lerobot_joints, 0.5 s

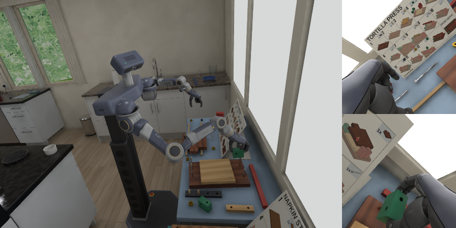R joints 19 63 -60 64 33 -70 30, 669 -111 147, 0 -2 -100, 100 9 0, 57, tips 15 11 124, 24 83 125, 6 83 125, -10 43 56, -22 41 51. L joints 97 90 -85 115 86 -58 10, 415 358 244, 0 0 -100, -98 17 0, 43, tips 15 -7 125, 15 -87 125, 6 -43 74, -10 -40 66, -22 -39 59. Torso joints 661. Base. Camera 502 -1082 887, -19 88 -43, 98 15 -13
{"right_j1.pos": 18.6, "right_j2.pos": 62.6, "right_j3.pos": -60.2, "right_j4.pos": 64.3, "right_j5.pos": 32.6, "right_j6.pos": -69.5, "right_j7.pos": 30.5, "right_grip.pos": 59, "right_thumb_x.pos": 15.3, "right_thumb_y.pos": 11.2, "right_thumb_z.pos": 124.4, "right_index_x.pos": 23.6, "right_index_y.pos": 82.9, "right_index_z.pos": 125.2, "right_middle_x.pos": 6.3, "right_middle_y.pos": 82.7, "right_middle_z.pos": 125.1, "right_ring_x.pos": -10.3, "right_ring_y.pos": 42.5, "right_ring_z.pos": 56.0, "right_little_x.pos": -21.8, "right_little_y.pos": 41.4, "right_little_z.pos": 51.0, "left_j1.pos": 96.9, "left_j2.pos": 89.7, "left_j3.pos": -84.9, "left_j4.pos": 115.2, "left_j5.pos": 85.9, "left_j6.pos": -57.9, "left_j7.pos": 9.9, "left_grip.pos": 45, "left_thumb_x.pos": 15.4, "left_thumb_y.pos": -6.6, "left_thumb_z.pos": 124.7, "left_index_x.pos": 14.8, "left_index_y.pos": -86.7, "left_index_z.pos": 125.4, "left_middle_x.pos": 6.3, "left_middle_y.pos": -43.4, "left_middle_z.pos": 74.4, "left_ring_x.pos": -9.8, "left_ring_y.pos": -40.3, "left_ring_z.pos": 66.3, "left_little_x.pos": -21.5, "left_little_y.pos": -38.9, "left_little_z.pos": 59.4, "t1.pos": 660.6, "forward.pos": 0.0, "left.pos": 0.0, "turn_left.pos": 0.0}

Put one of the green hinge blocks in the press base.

{"right_j1.pos": 18.5, "right_j2.pos": 62.2, "right_j3.pos": -60.6, "right_j4.pos": 64.1, "right_j5.pos": 31.5, "right_j6.pos": -69.1, "right_j7.pos": 31.3, "right_grip.pos": 44, "right_thumb_x.pos": 16.3, "right_thumb_y.pos": 32.1, "right_thumb_z.pos": 121.3, "right_index_x.pos": 22.5, "right_index_y.pos": 73.0, "right_index_z.pos": 124.4, "right_middle_x.pos": 5.6, "right_middle_y.pos": 71.1, "right_middle_z.pos": 122.9, "right_ring_x.pos": -10.4, "right_ring_y.pos": 43.2, "right_ring_z.pos": 56.0, "right_little_x.pos": -21.4, "right_little_y.pos": 41.4, "right_little_z.pos": 50.9, "left_j1.pos": 96.9, "left_j2.pos": 89.7, "left_j3.pos": -84.9, "left_j4.pos": 115.2, "left_j5.pos": 85.9, "left_j6.pos": -57.9, "left_j7.pos": 9.9, "left_grip.pos": 45, "left_thumb_x.pos": 16.0, "left_thumb_y.pos": -6.8, "left_thumb_z.pos": 124.7, "left_index_x.pos": 14.8, "left_index_y.pos": -86.9, "left_index_z.pos": 125.4, "left_middle_x.pos": 6.3, "left_middle_y.pos": -43.4, "left_middle_z.pos": 74.5, "left_ring_x.pos": -9.9, "left_ring_y.pos": -40.3, "left_ring_z.pos": 66.5, "left_little_x.pos": -21.3, "left_little_y.pos": -38.9, "left_little_z.pos": 59.4, "t1.pos": 660.7, "forward.pos": 0.0, "left.pos": 0.0, "turn_left.pos": 0.0}
